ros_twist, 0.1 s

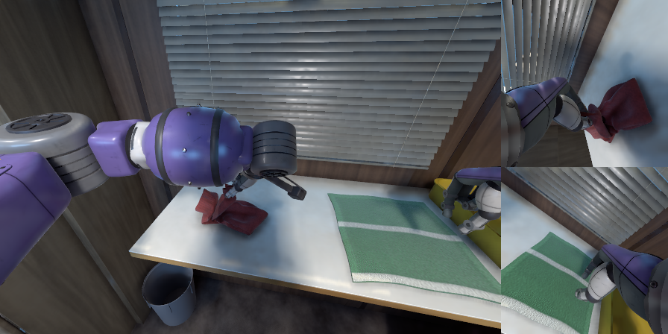R 529 -311 973, -1 0 -100, 100 0 -1, 14, tips 15 26 125, 15 67 126, 7 44 74, -10 40 66. L 557 140 950, -1 58 -81, -100 -3 -1, 0, tips 15 -35 125, 16 -52 126, 6 -43 71, -10 -40 64. Base. Head 12 30. Camera 202 18 1231, 85 17 -50, 20 -98 0

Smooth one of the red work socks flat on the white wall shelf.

right_twist: {linear: {x: 0.000, y: 0.000, z: 0.000}, angular: {x: 0.00, y: 0.00, z: 0.00}}
right_gripper: {position: 0.014}
right_thumb: {thumb_x: 0.000, thumb_y: 0.000, thumb_z: 0.000}
right_index: {index_x: 0.000, index_y: 0.000, index_z: 0.000}
right_middle: {middle_x: 0.000, middle_y: 0.000, middle_z: 0.000}
right_ring: {ring_x: 0.000, ring_y: 0.000, ring_z: 0.000}
left_twist: {linear: {x: 0.016, y: -0.122, z: -0.066}, angular: {x: 0.69, y: 0.02, z: -0.16}}
left_gripper: {position: 0.000}
left_thumb: {thumb_x: 0.000, thumb_y: 0.000, thumb_z: 0.000}
left_index: {index_x: 0.000, index_y: 0.000, index_z: 0.000}
left_middle: {middle_x: 0.000, middle_y: 0.000, middle_z: 0.000}
left_ring: {ring_x: 0.000, ring_y: 0.000, ring_z: 0.000}
cmd_vel: {linear: {x: 0.000, y: 0.000}, angular: {z: 0.00}}
head: {pan: 0.00, tilt: 0.00}
